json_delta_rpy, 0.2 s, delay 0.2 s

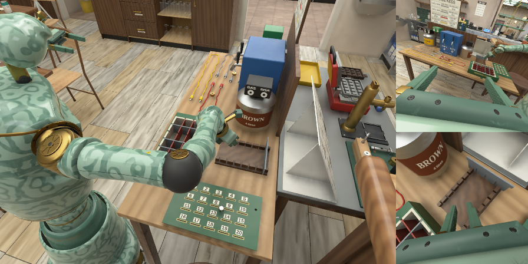R 608 -382 111, 56 -7 -82, -12 -99 0, 24. L 377 362 331, 66 -72 -21, -74 -67 -1, 110. Base. Camera 73 -750 769, 50 52 -69, 73 -69 0

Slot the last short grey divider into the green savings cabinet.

{"right": {"position": {"x": 17.3, "y": -26.7, "z": 0.8}, "rotation": {"roll": 0.0, "pitch": 0.3, "yaw": 8.3}}}
